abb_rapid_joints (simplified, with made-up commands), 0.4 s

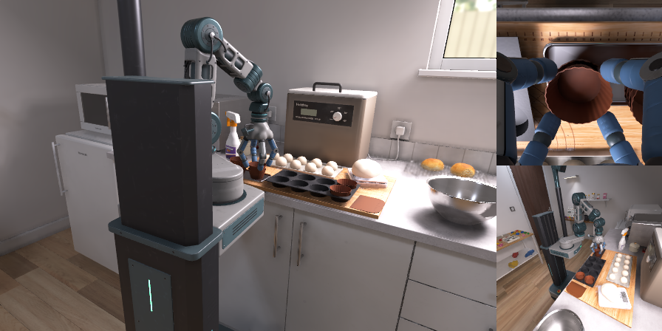R joints -56 78 -4 136 0 47 -64, 388 38 928, 0 0 -100, 75 66 0, 65, tips 0 -42 157, 41 0 158, 0 42 158, -42 0 158. Torso joints 582. Base. Camera -632 -446 1281, 85 43 -31, 46 -89 2
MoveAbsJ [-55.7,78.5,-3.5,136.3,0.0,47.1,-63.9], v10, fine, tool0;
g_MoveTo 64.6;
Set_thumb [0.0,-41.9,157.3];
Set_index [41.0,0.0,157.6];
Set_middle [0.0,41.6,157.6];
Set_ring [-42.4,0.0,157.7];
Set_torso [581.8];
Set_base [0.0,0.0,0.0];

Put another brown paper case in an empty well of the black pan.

MoveAbsJ [-50.1,79.6,-5.3,131.9,0.0,53.5,-70.5], v150, fine, tool0;
g_MoveTo 49.2;
Set_thumb [0.0,-40.1,156.8];
Set_index [38.0,0.0,157.0];
Set_middle [0.0,38.6,156.9];
Set_ring [-40.1,0.0,157.0];
